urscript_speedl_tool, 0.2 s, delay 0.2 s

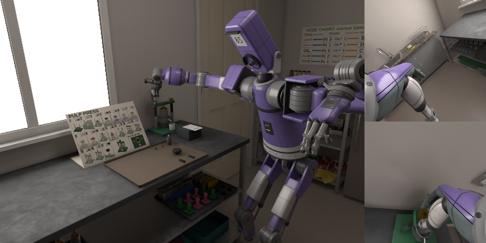R -203 387 1765, -1 100 0, -27 0 96, 25, tips 13 24 125, 24 64 125, 6 65 125, -10 42 57. L 371 289 686, 0 100 0, 84 0 55, 96, tips 15 12 123, 21 -106 124, 4 -106 125, -13 -107 122. Base. Camera 611, -1 29 96, 100 3 0

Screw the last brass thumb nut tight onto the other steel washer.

speedl(in_tool([0.000, -0.008, -0.002, -0.01, 0.00, 0.42]), a=5) # right
rq_move(228) # right
set_thumb([0.003, 0.022, -0.005]) # right
set_index([0.000, 0.000, 0.000]) # right
set_middle([0.000, 0.000, 0.000]) # right
set_ring([0.000, -0.003, 0.005]) # right
speedl(in_tool([0.000, 0.000, 0.000, 0.00, 0.00, 0.00]), a=5) # left
rq_move(0) # left
set_thumb([0.000, 0.000, 0.000]) # left
set_index([0.000, 0.000, 0.000]) # left
set_middle([0.000, 0.000, 0.000]) # left
set_ring([0.000, 0.000, 0.000]) # left
set_base([0.000, 0.000, 0.00])
